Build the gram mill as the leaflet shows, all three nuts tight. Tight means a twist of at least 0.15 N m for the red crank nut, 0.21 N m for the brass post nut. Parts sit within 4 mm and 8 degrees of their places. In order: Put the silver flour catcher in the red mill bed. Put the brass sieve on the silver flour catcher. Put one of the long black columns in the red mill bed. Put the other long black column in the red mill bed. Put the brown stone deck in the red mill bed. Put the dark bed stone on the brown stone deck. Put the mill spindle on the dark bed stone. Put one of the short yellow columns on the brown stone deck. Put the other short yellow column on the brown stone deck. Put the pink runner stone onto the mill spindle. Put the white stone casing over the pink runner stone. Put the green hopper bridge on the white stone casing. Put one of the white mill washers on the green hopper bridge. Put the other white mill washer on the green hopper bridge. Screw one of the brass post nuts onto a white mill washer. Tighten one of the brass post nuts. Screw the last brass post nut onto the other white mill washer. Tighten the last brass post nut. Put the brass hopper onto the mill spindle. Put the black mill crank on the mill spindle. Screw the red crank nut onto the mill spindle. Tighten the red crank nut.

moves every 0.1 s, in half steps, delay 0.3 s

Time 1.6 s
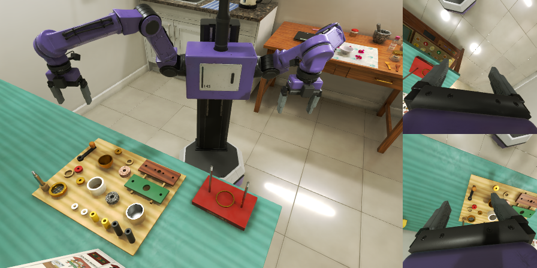C543 R376626430500600500600500499094e443567481 L578619413500600500600500499094e623579482

hold
R500496500 L500496500
R500486500e500488500 L500486500e500488500
R500472500e500472500 L500472500e500472500
R500456500e500454500 L500456500e500456500
R500440502e500444502 L500440500e498442500
R500430500e498440502 L500430502e496436502
R500430500e498438502 L500430500e496436502
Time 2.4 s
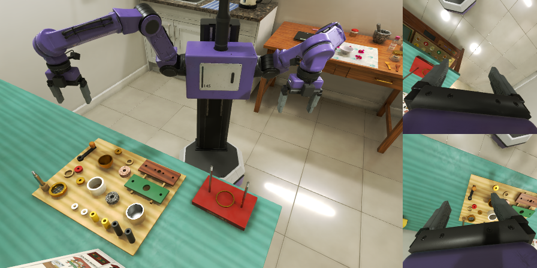C543 R376623430500600500600500499094e443564481 L578616413500600500600500499094e622577482

R500432500e498438502 L500432500e498436502
R500438500e500438500 L500438500e500438500
R500438500e500438500 L500438500e500438500
R500438500e500438500 L500438500e500438500
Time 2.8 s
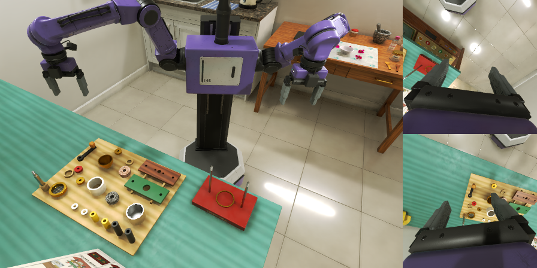C543 R376613430500600500600500499094e443555481 L578607413500600500600500499094e622567482

R500438500e500438500 L500438500e500438500
R500436500e500438500 L500436500e500438500
R500438500e500438500 L500438500e500438500
R500438500e502438500 L500440500e500438500
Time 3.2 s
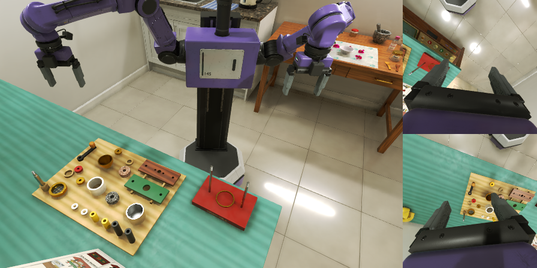C543 R376605430500600500600500499094e443548481 L578599413500600500600500499094e622560482

R500440500e502438500 L500440500e502438500
R500438500e502438500 L500440502e502438500
R500444500e502438500 L500442502e504440500
R500452502e502442498 L500452502e506446500
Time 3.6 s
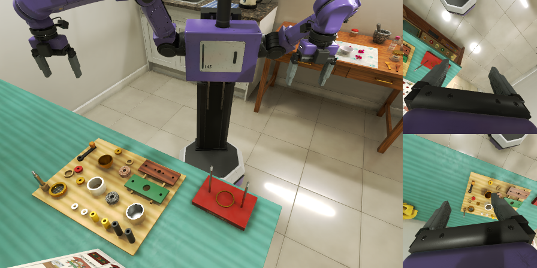C543 R376595430500600500600500499094e443537481 L578588413500600500600500499094e622549482

R500468502e502458498 L500468500e504462500
hold
hold
hold
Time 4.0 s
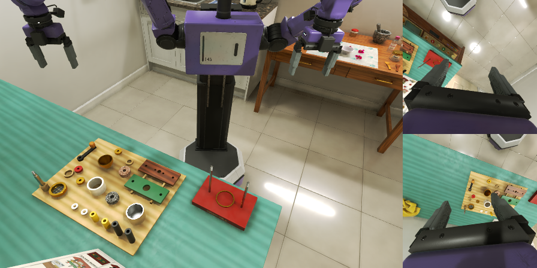C543 R376587430500600500600500499094e443528481 L578580413500600500600500499094e622541482

hold
hold
hold
B505500500
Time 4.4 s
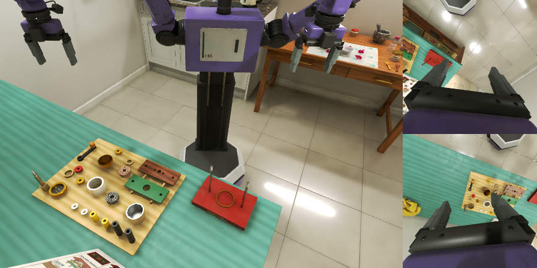C543 R376586430500600500600500499094e443527481 L578579413500600500600500499094e623540482

B517500500
B533500500
B547500500
B557500501
B560500501
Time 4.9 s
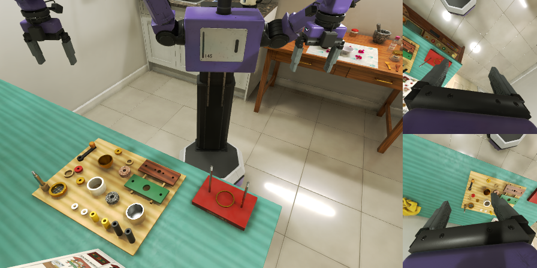C543 R376585428500600499600500499094e443527475 L578578410500600499600500499094e622540476

B557500501
B547500500
B533500500
B516500500
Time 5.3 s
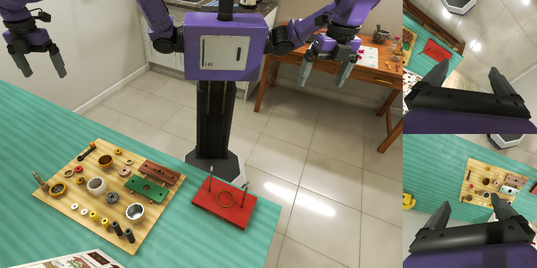C543 R376586403500600500600500500094e443527452 L578579386500600500600500500094e622540453

R500496510
hold
hold
hold
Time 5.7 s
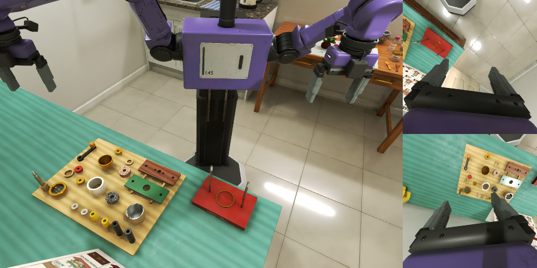C543 R376586391500600501600500500094e443527443 L578579374500600501600500500094e622540445

hold
hold
hold
hold
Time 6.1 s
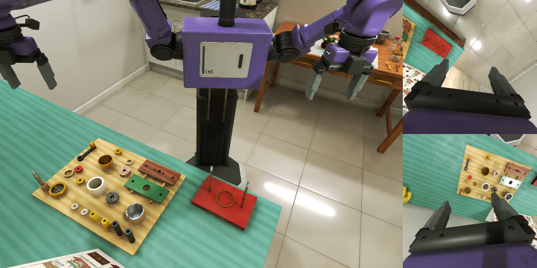C543 R376585393500600500600500500094e443527443 L578579376500600500600500500094e622540445

hold
hold
hold
L512514514500508500500
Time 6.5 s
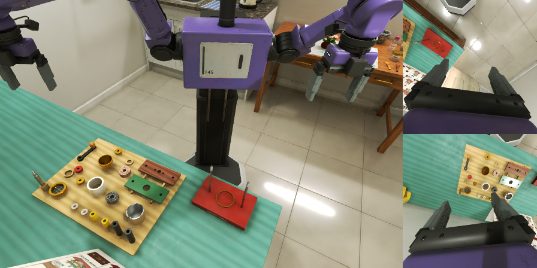C543 R376585393500600500600500500094e443527443 L578579376500600500600500500094e622540445

L527526529500518500500
L541540547500528500500
L551548555500534500500
L553554559500538500500
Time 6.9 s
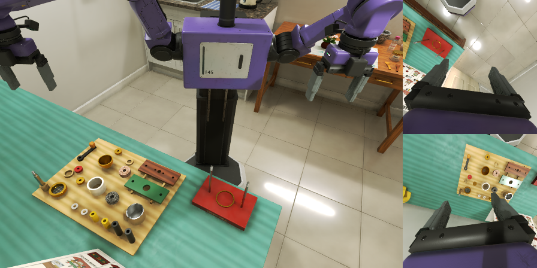C543 R376586392500600500600500500094e443527443 L578579376500600500600500498094e624540446

L555556559500538500500
L553556561500540500500
L553556561502538500500e567578545
L553556563502540500500e563588543
